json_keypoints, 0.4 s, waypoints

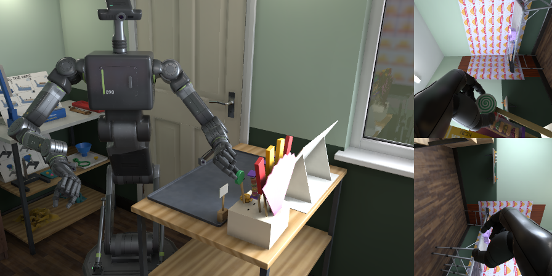R 602 -119 133, 72 -19 -67, 38 91 15, 22, tips 15 21 125, 15 73 126, 6 43 74, -10 40 66, -21 39 60. L 633 453 244, 67 59 -45, -74 54 -40, 26, tips 16 -17 125, 15 -72 126, 6 -44 68, -10 -41 61, -21 -40 55. Base. Camera 1742 286 789, -94 6 -35, 6 100 2
{"right": {"points": [515.6, -96.7, 213.5, 593.6, -138.4, 129.8, 609.6, -100.1, 136.1], "thumb": [15.2, 21.0, 124.5], "index": [15.1, 72.6, 125.7], "middle": [6.4, 43.4, 73.8], "ring": [-9.7, 40.5, 66.2], "little": [-21.1, 39.3, 59.8]}, "left": {"points": [553.1, 382.2, 297.5, 616.2, 465.6, 234.4, 650.3, 440.9, 252.6], "thumb": [15.9, -16.8, 124.7], "index": [15.0, -71.8, 125.9], "middle": [6.3, -43.5, 68.3], "ring": [-9.7, -41.0, 60.7], "little": [-21.1, -40.3, 54.8]}, "base": [0.0, 0.0, 0.000]}

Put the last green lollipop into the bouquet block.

{"right": {"points": [515.3, -96.9, 213.5, 593.5, -138.4, 129.8, 609.3, -100.4, 136.1], "thumb": [15.4, 20.4, 124.5], "index": [15.0, 72.4, 125.7], "middle": [6.3, 43.6, 74.0], "little": [-20.9, 39.3, 60.0]}, "left": {"points": [554.0, 386.6, 279.5, 622.3, 467.9, 221.5, 645.6, 451.4, 234.1], "thumb": [15.9, -22.8, 124.0], "index": [16.1, -65.5, 125.1], "middle": [6.2, -43.6, 68.2], "ring": [-9.8, -41.2, 60.4], "little": [-20.7, -40.3, 54.7]}}
